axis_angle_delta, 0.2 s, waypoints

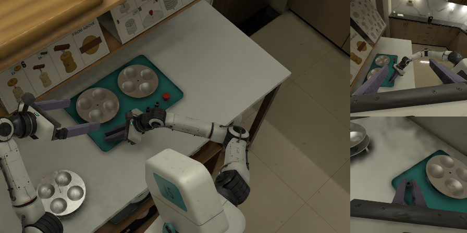R 582 -236 793, 58 42 -70, 59 -81 0, 17. L 497 -48 1279, -20 -84 -50, -96 7 27, 128. Base. Camera -86 406 2466, 27 -45 -85, -77 -63 10

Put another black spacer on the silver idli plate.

right position: 0.0 0.2 1.8; gripper: 0.0
left position: 0.0 0.0 0.0
